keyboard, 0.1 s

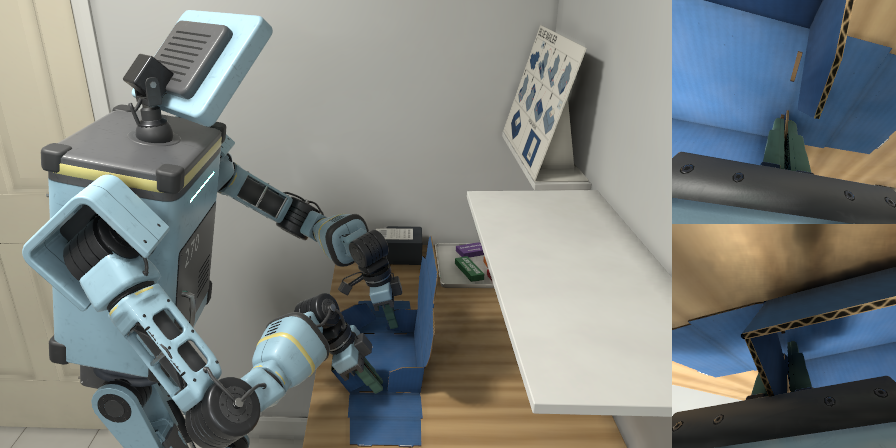R 52 837 1048, 56 83 -5, 9 0 100, 11. L 106 831 1270, 27 96 -2, 7 0 100, 3. Base. Camera 865, -2 41 91, 100 4 0

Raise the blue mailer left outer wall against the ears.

R> d2 r2 q1 l1 z27 L> f2
